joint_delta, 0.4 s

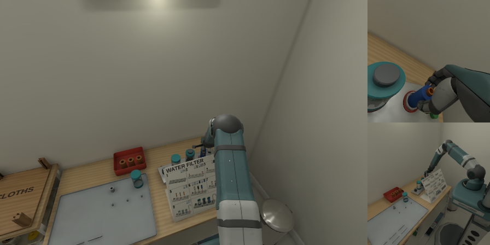R joints 20 60 87 -4 1, 680 -210 115, 1 1 -100, 93 -36 1, 40, tips 15 19 124, 22 75 125, 4 74 126. Torso joints 756. Base. Camera 22 146 940, 74 -25 -62, -32 -95 0

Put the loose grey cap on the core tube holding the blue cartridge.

R483411554535501504t500498500i500502500m500502500 B500500500
